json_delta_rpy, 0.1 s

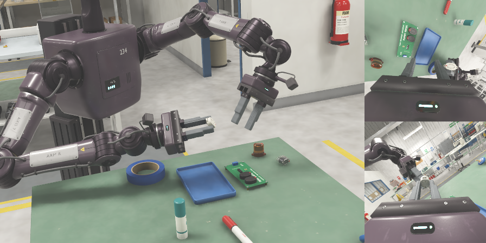R 553 -112 173, 81 57 16, 56 -66 -50, 22. L 613 -31 160, -25 -51 -83, -24 -79 56, 50. Camera 1151 -1025 620, -56 74 -37, 82 57 -7

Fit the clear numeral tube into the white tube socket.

{"right": {"grip": 0.00}, "left": {"position": {"x": 7.1, "y": 12.3, "z": -11.4}, "rotation": {"roll": 2.9, "pitch": -2.5, "yaw": -0.4}, "grip": 0.43}}
